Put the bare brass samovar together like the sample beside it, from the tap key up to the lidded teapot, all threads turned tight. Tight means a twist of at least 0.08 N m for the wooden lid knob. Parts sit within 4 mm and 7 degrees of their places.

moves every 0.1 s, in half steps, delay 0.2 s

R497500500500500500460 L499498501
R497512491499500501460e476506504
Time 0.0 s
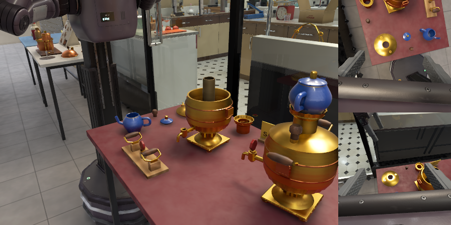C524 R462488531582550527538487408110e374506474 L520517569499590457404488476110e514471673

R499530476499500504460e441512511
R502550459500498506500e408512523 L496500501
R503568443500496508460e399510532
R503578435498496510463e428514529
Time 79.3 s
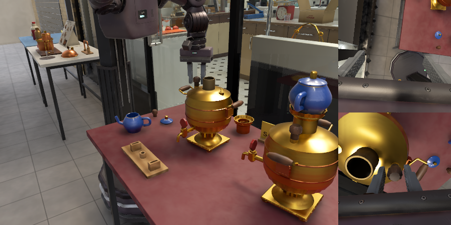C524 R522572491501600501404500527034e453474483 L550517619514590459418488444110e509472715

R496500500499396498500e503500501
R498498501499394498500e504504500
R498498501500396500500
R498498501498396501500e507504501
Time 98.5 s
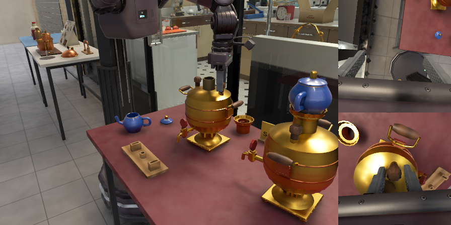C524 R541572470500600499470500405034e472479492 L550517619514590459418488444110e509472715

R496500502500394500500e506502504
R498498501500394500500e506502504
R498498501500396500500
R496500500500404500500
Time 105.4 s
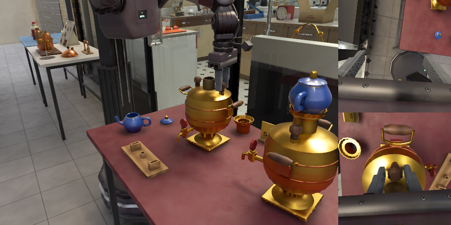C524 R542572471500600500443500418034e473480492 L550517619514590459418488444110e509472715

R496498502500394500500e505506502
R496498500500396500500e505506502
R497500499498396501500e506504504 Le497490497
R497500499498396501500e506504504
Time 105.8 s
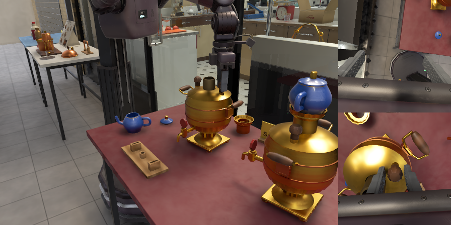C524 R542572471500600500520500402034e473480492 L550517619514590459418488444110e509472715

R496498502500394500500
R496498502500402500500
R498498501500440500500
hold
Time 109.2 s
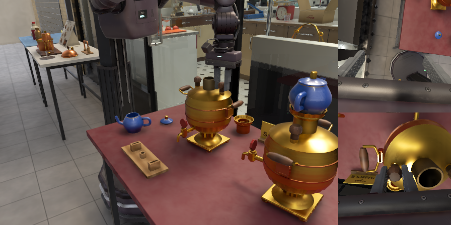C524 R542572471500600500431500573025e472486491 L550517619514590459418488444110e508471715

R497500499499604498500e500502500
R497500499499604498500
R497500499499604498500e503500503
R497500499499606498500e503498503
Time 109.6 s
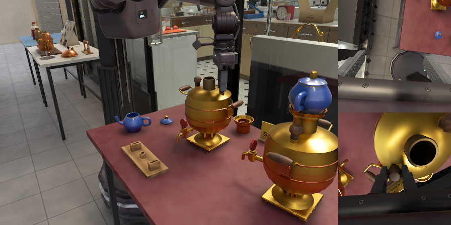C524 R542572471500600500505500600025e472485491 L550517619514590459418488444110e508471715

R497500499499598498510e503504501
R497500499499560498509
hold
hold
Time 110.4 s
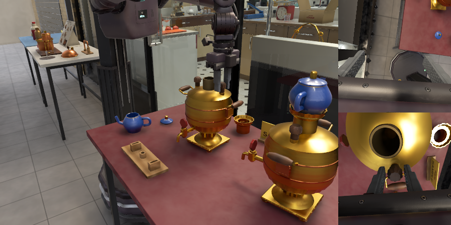C524 R542573470500600500580500560034e472486490 L550517619514590459418488444110e508471715

hold
hold
hold
R496498502500456500500
R496498502498410501500e506482508
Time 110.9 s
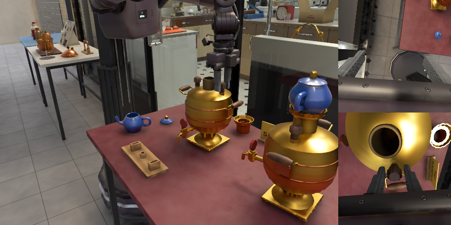C524 R542573470500600500580500560034e472486490 L550517619514590459418488444110e508471715

R498498501499396498500
R498498501500396500500
R496498500498396501500
R497498499500396500500
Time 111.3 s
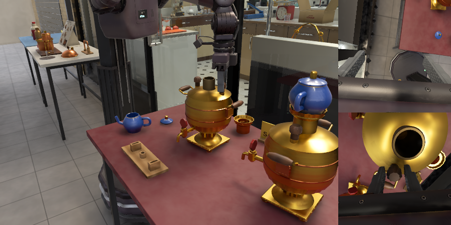C524 R542573470501600500528500596034e472483491 L550517619514590459418488444110e508471715

R498498501500396500500e507498506
R498500501500396500500
R496500500498396501500e506502504
R496498502498396501500e505508502
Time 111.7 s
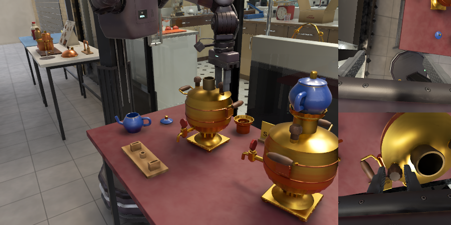C524 R542572470501600500450501587034e472480492 L550517619514590459418488444110e508471715

R496498502500396500500e505506502
R496500500500396500500e506502504
R496500500500396500500e506502504
R496498502498394501500e508506503
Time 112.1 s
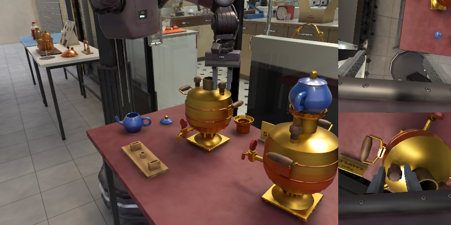C524 R542572470501600500403501525034e473480492 L550517619514590459418488444110e508472715

R498498501498396501500
R498500501500396500500e506504504
R498498501500394500500e505510502
R496498500500396500500
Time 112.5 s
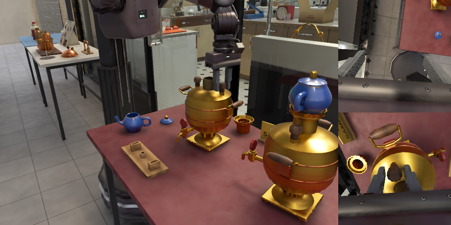C524 R542573471500600500415500447034e473479492 L550517619514590459418488444110e508471715

R496498500500396500500e506500504
R497498499500394500500e505506502
R497500499498396501500e505508502
R496500502498396501500
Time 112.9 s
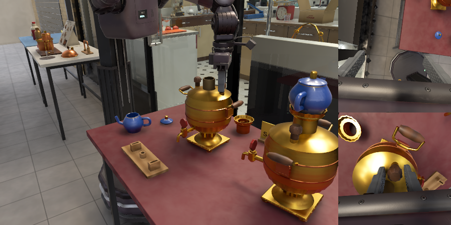C524 R542572471500600500479500402034e473479492 L550517619514590459418488444110e508472715

R496500502500396500500e506502504
R498498501500396500500e507512501
R497498499500396500500
R496498500500402500500
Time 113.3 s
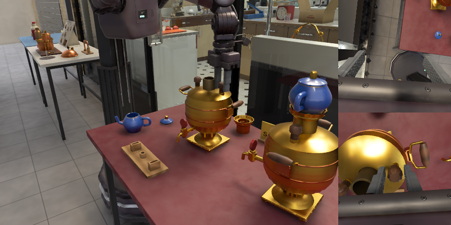C524 R542573471500600499548499412034e473479492 L550517619514590459418488444110e509472715

R496498502500438500500
hold
hold
R497500499500500500466
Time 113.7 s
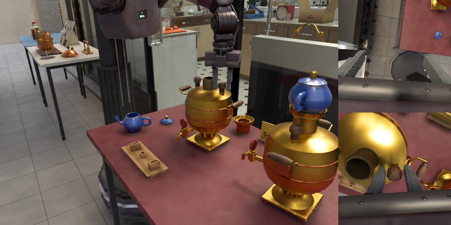C524 R542572471500600499592499461034e473478493 L550517619514590459418488444110e509472715

hold
hold
R496498502
hold
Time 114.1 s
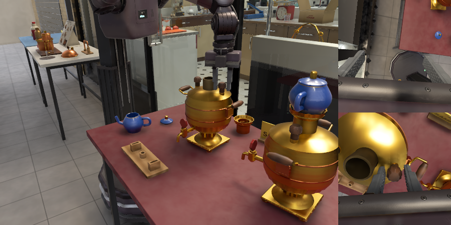C524 R542573470500600499592499461033e473478493 L550517619514590459418488444110e509472715

hold
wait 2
R498498501500546500500
R498498501500590500500
R496498500500602500500
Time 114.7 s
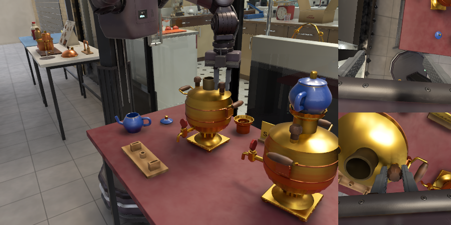C524 R542573470500600499590500457025e473478493 L550517619514590459418488444110e509472715

R496498500500602500500
R496498500499602498500
R498498501499602498500
R498498501502604499500e505512502
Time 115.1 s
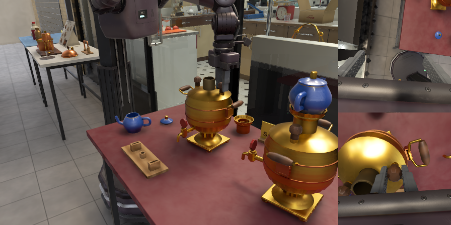C524 R542573470500600499533499406025e473482492 L550517619514590459418488444110e509472715

R498498501502604499500
R498498501499602498500e503506501
R498498501499604498500e503500503
R498498501501604497500e503502501
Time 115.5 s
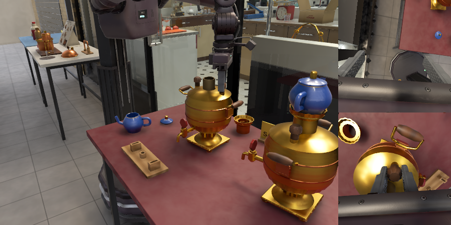C524 R542573471500600500456500410025e473486491 L550517619514590459418488444110e509472715

R498500501501604497500e505504502
R497500499499604498500e503500503
R498500501499602498500e503500503
R498498501499602498500
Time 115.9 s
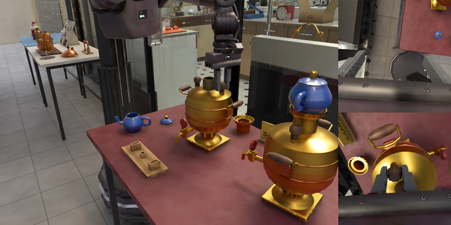C524 R542573470500600500405500469025e472485491 L550517619514590459418488444110e509472715

R498498501501604497500e503502501
R497500499501604497500e503496503
R498500501499602498500
R498498501499604498500e503504501
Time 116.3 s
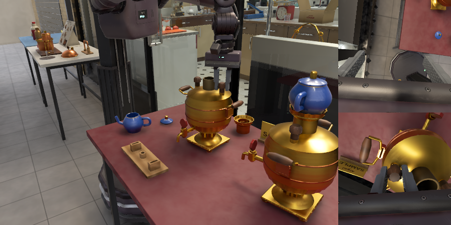C524 R542573470500600500411500546025e472485491 L550517619514590459418488444110e509472715

R496500500499604498500e503502501
R498500501499604498500e501498502
R498500501499604498500e503500503
R498498501499602498500
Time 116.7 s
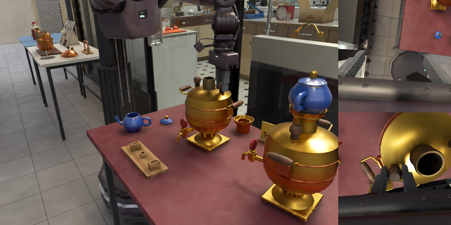C524 R542573470500600500471500596025e472485490 L550517619514590459418488444110e509472715

R496500500499596498500e505504502
R497500499499560498500
hold
hold
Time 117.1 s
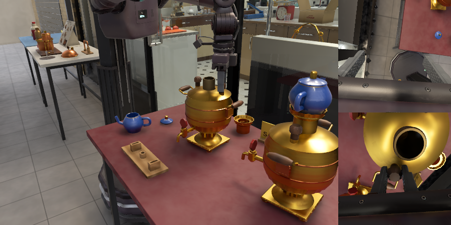C524 R541573470500600499541501591025e472486490 L550517619514590459418488444110e509472715

R502498505500502500500
hold
hold
R502498505499498498500
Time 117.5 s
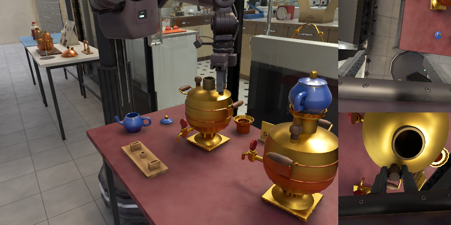C524 R541573470500600499545501589025e472485490 L550517619514590459418488444110e509472715

R503498507499496498500
R505498506500496500500
R505498506500494500500
hold
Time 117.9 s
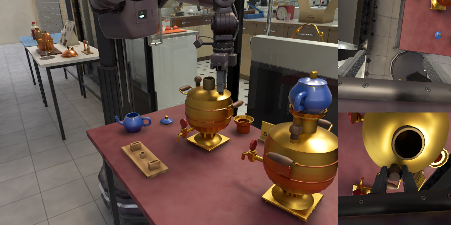C524 R541573470500600499543501590025e472485490 L550517619514590459418488444110e509472715

hold
hold
R502498505501500497519
hold
hold
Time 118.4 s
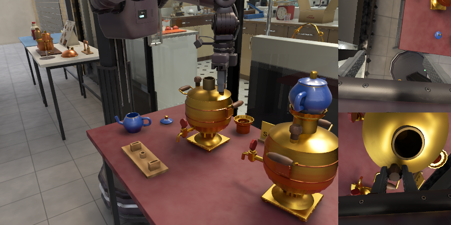C524 R542573470500600499541501591025e472485491 L550517619514590459418488444110e509472715

hold
hold
R498498501
hold
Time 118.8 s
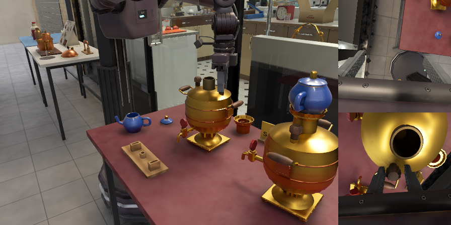C524 R542573471501600499541500591042e472485491 L550517619514590459418488444110e509472715

hold
hold
hold
hold
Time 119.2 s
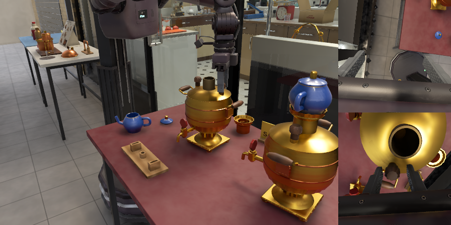C524 R543573471501600500541500591044e472485490 L550517619514590459418488444110e509472715

R496482502
R496464502500498500500e506478508
R497450503501492502500e511470515
R496446506500486504500e517462523
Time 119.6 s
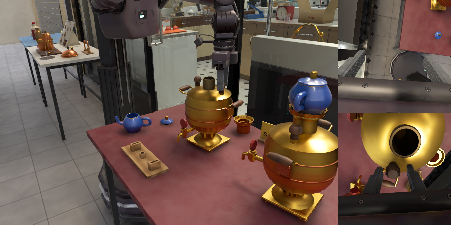C524 R543570471501600500541500591044e472485490 L550517619514590459418488444110e509472715

R497448512501478506500e521464528
R498454521503468507540e528468534
R500466529502466510540e531476536
R501474537502466510540e532478538
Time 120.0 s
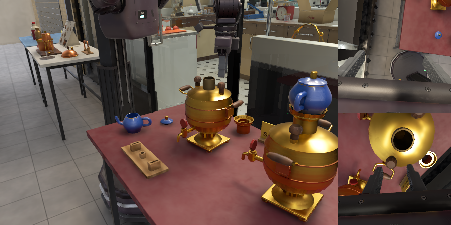C524 R543559473497600500528501596044e473476494 L550517619514590459418488444110e509472715

R502486543502466510540e528480538
R501496546500464509540e529486535
R501508546500464509540e527496532
R503514542500466509531
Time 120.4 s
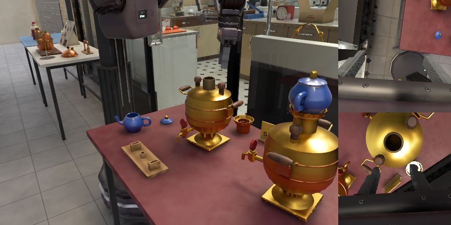C524 R544554481490599500501500600063e479470501 L550517619514590459418488444110e509472715

R504520538498466510500
R504524538497466508500
R505528535497466508500
R503530531497466508500
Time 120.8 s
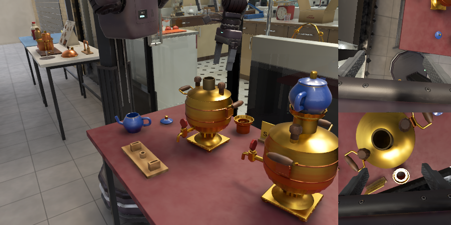C524 R545558491483598495474501596101e484469508 L550517619514590459418488444110e509472715

R505532531497466508500
R506532528497466508500
R507534525494464507500
R509536525494464507500
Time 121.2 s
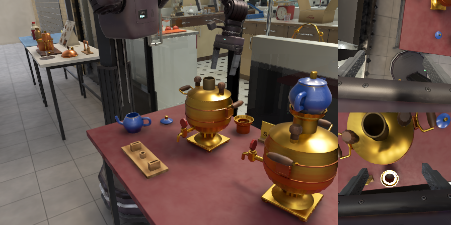C524 R547565498479597488449500586101e489472514 L550517619514590459418488444110e509472715

R511536524494466507500
R511536519494466505500
R513536518494466505500
R514536516492466506500e519536529
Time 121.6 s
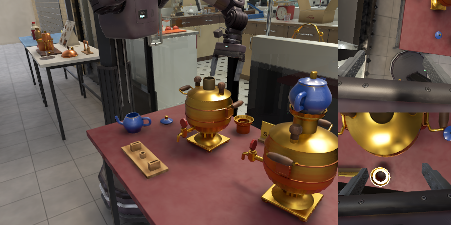C524 R550573503478595477428500569101e495476521 L550517619514590459418488444110e509472715

R514538516491466504500e519544522
R515540515493466503500e516542521
R518538512493464503500e513542518
R517538510491464504500e511544519
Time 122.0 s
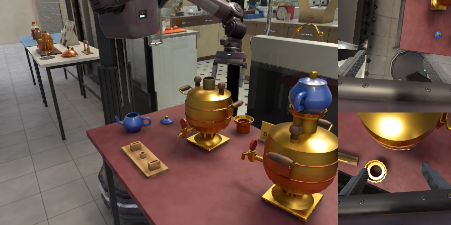C524 R554582507482592466412500548101e499482527 L550517619514590459418488444110e509472715

R518540507490466502500e510548517
R520538506492466501500e507548510
R521538504492466501500e505548511
R522540499491466500500e501544506
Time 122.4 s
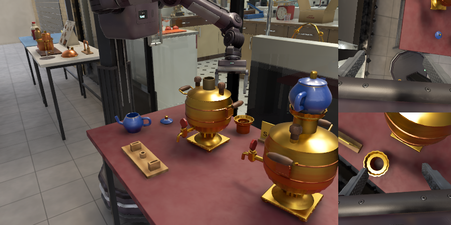C524 R559591509490590456402500522101e501491530 L550517619514590459418488444110e509472715

R522540495490464498500e499542498
R521540493490464498500e498540496
R519540489490466498500e495538494
R519538485490466498500e492538486
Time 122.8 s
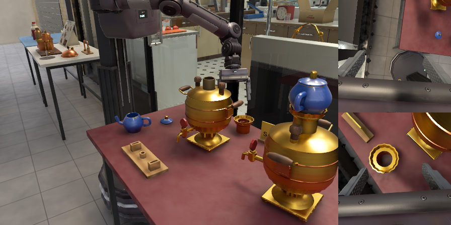C524 R564600509503586449400500495101e501501530 L550517619514590459418488444110e509472715

R514532483493472499500e492534486
R509526485495480498500e493528490
R505516487497488497500e494522492
R502510495e494516496
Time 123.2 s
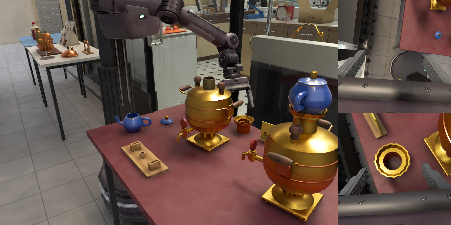C524 R569609506515583446404499472101e499508527 L550517619514590459418488444110e509472715

hold
R497500499
hold
hold
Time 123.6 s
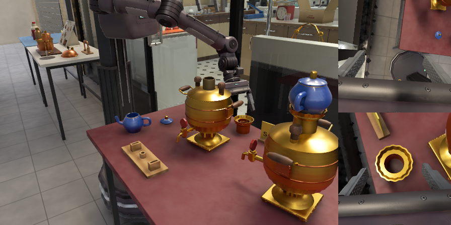C524 R570611504518582446405500469101e498511526 L550517619514590459418488444110e509472715

hold
R496498500500498500500
R498500496
R501506488
R504516485e495530509
R504522481e494538511
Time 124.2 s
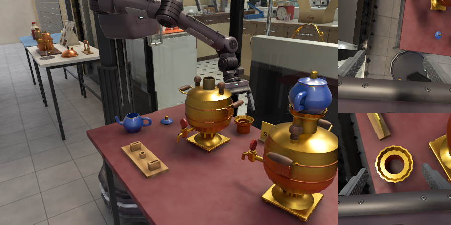C524 R570611504518582446405500468101e498511526 L550517619514590459418488444110e509472715

R504526479e490538513
R503526481e492538517
R500520485500500500460e496532519
R500510491500500500460
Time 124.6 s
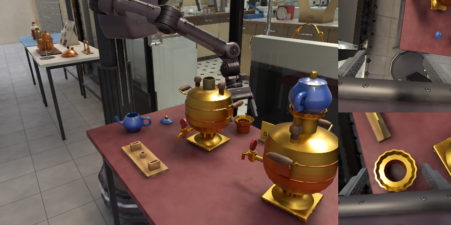C524 R572617500518582446405500468101e497518527 L550517619514590459418488444110e509472715

R498504496500500500460
R496500500499500498460
R496498500499500498460
R495498498500500500490
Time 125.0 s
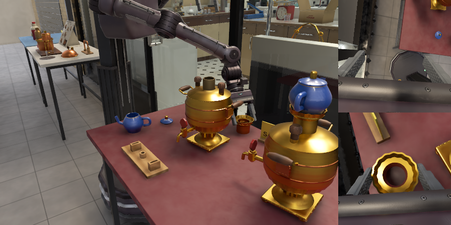C524 R572620498518582446405500468080e496522530 L550517619514590459418488444110e509472715

R496498500500500500490
R497498499500500500490
hold
R496498500
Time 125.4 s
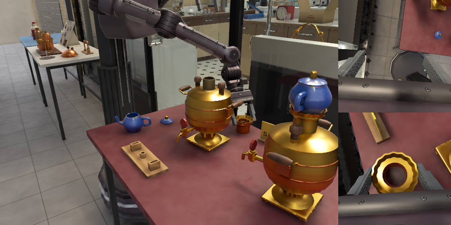C524 R572620498518582446405500468080e496522530 L550517619514590459418488444110e509472715

hold
hold
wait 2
R493498499
hold
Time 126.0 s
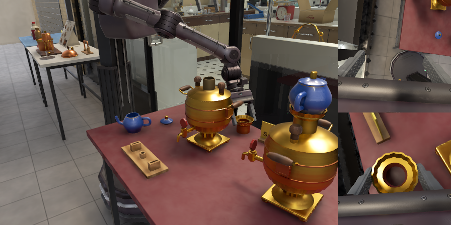C524 R572620498518582446405500468080e496522530 L550517619514590459418488444110e509472715

hold
hold
R496484500
R498464501499496498500
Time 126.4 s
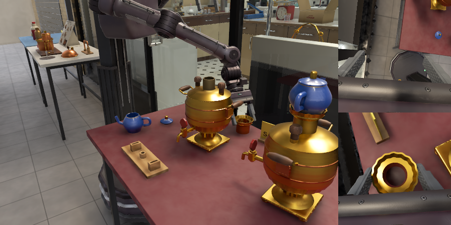C524 R572620498518582446405500468080e496522529 L550517619514590459418488444110e509472715

R512434508500486500500
R524410520500474500500
R528398529502466499500
R525398532500462500500
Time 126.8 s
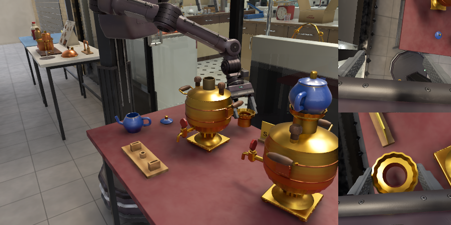C524 R574609499522582447408500461080e496515523 L550517619514590459418488444110e509472715

R524398533500462500500
R521398532501464502500
R520396530500464500500
R518398531500462500500
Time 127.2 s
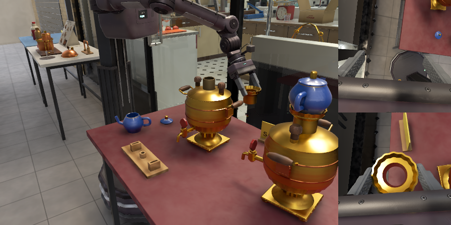C524 R580587507537582456423500436080e494498513 L550517619514590459418487444110e509472715

R517398534500462500500
R517396534500462500500
R521396532500464500500e481444497
R523402531502464499500e486448504
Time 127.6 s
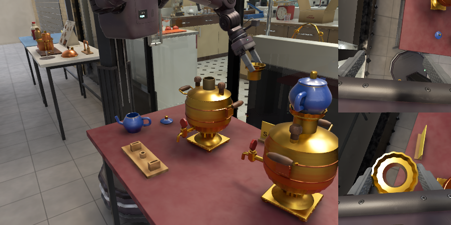C524 R585564514547582468445499417080e489484507 L550517619514590459418487444110e509472715

R519420524502470499500e492464506
R514440518500480500500e496480506
R507466510500490500500e501492506
R499488503500496500500
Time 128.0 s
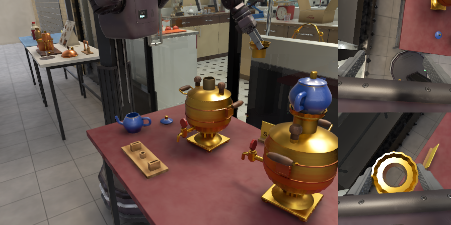C524 R590545520554582481467500406080e485472507 L550517619514590459418487444110e509472715

hold
hold
hold
hold
R497500499
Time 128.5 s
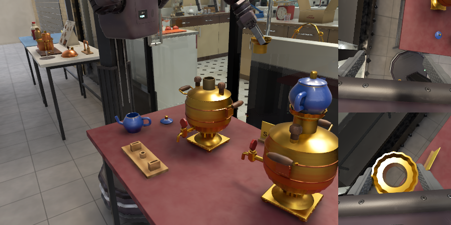C524 R591542521554582483470500405080e484471507 L550517619514590459418488444110e509472715

hold
hold
hold
B498499496
B491498484
